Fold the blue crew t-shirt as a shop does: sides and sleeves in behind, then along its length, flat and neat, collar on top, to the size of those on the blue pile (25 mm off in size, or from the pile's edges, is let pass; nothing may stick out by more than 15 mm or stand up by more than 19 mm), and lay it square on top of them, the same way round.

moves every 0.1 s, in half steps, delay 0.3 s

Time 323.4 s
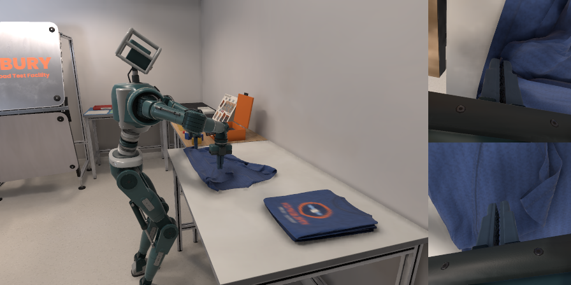C516 R505633582498600499596503529004e478557516 L466640696500600500529500404004e409567742

R498520501502500496500
R504512500501500497500
R510506501
R516502504e509492508
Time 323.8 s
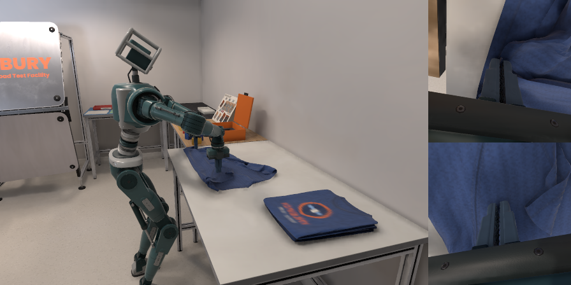C516 R504639583504600501596496529004e477558515 L466640696500600500529500404004e409567742

R522500506e512494512
R526500506
R528502504
R528502504
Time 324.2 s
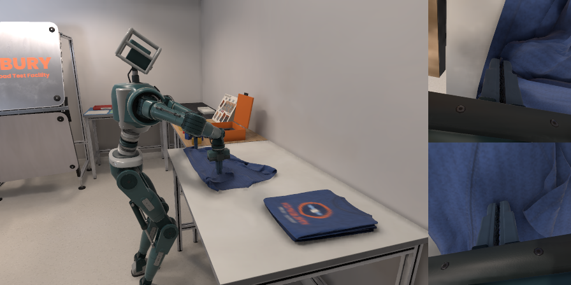C516 R506641583505600502596495529004e478558516 L466640696500600500529500404004e409567742

R526500506
R525500504
R525500504
R525498504499500503500
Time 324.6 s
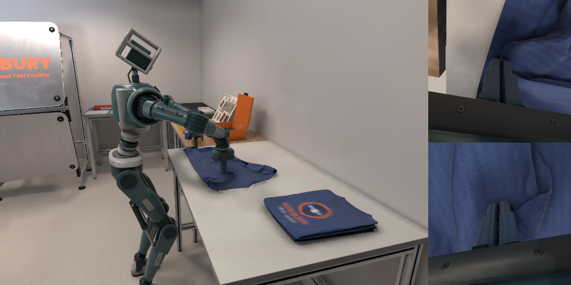C516 R513641584505600501596495529004e481559520 L466640696500600500529500404004e409567742

R526498506
R526498506499500503500
R527498503499500503500
R527498503498500504500
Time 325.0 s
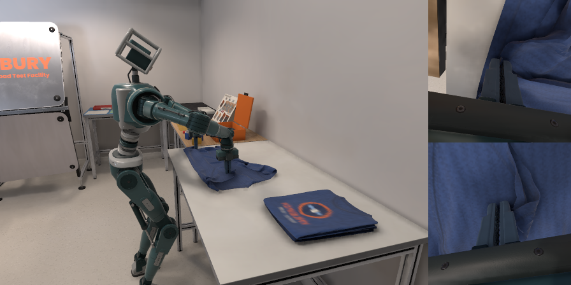C516 R517641585504600501596496529004e482559522 L466640696500600500529500404004e409567742

R527500503498500504500
R528500504499500505500
R530500503499500505500
R531500505499500505500
